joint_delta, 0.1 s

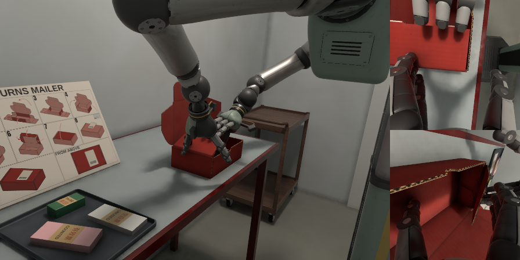R joints 50 53 -92 112 -21 -2 32, 411 -30 76, 14 77 -62, -14 64 76, 126, tips 0 -75 146, 23 74 146, 0 74 147, -23 75 147. L joints 77 50 -110 122 -42 -13 150, 382 90 88, 4 -45 -89, -100 0 -4, 126, tips 0 76 145, 23 -74 147, 0 -75 146, -23 -71 150. Torso joints 818. Base. Camera -17 865 407, 48 -83 -28, -86 -51 6

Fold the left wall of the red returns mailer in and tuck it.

R510469495494463441530500t500483490i500500500m500500500r500500500 L492502502477509542479500t500499500i500499500m500501500r500495497 T498 B500500500
